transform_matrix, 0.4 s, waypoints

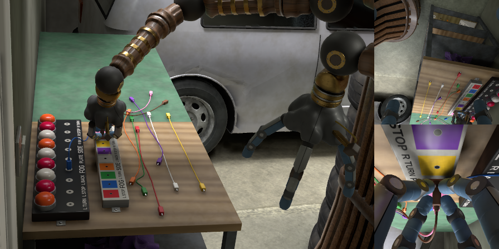R 735 -368 56, 0 -54 -84, 71 -59 38, 18, tips 0 -18 179, 17 0 179, 0 20 180, -19 0 180. L 395 368 322, 5 -20 -98, 53 83 -15, 195, tips 0 110 179, 110 0 179, 0 -110 179, -110 0 179. Base. Camera 891 1336 885, -23 -88 -42, -97 21 10
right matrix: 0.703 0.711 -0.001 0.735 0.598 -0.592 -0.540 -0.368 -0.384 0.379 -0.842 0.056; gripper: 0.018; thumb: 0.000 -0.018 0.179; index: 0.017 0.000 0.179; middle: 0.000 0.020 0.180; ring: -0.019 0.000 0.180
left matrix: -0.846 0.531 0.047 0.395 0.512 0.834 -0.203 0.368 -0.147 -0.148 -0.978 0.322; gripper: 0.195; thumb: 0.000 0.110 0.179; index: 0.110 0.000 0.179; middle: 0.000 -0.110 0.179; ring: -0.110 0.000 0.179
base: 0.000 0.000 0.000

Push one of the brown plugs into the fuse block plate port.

right matrix: 0.703 0.711 -0.001 0.735 0.685 -0.677 -0.269 -0.368 -0.192 0.188 -0.963 0.058; gripper: 0.002; thumb: 0.000 -0.019 0.179; index: 0.017 0.000 0.178; middle: -0.009 0.004 0.172; ring: -0.005 0.009 0.172
left matrix: -0.846 0.531 0.052 0.395 0.513 0.835 -0.199 0.367 -0.149 -0.141 -0.979 0.322
